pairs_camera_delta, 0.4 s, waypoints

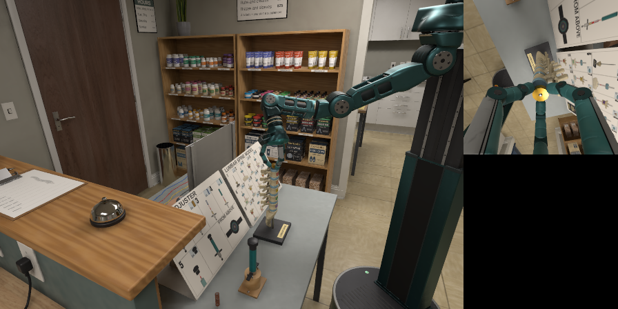R 172 39 1104, 2 93 37, -28 -35 89, 26, tips 0 -21 152, 17 10 151, -20 11 152. Base. Camera 780, -3 -93 -37

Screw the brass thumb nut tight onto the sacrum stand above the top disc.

position x=-1 y=+0 z=+0 rotation rx=+0.7 ry=+22.3 rz=+8.9 grip=-19 thumb thumb_x=+0 thumb_y=+11 thumb_z=-5 index index_x=-13 index_y=-8 index_z=-7 middle middle_x=+15 middle_y=-8 middle_z=-7 | base forward=+0 left=+0 turn_left=+0.0
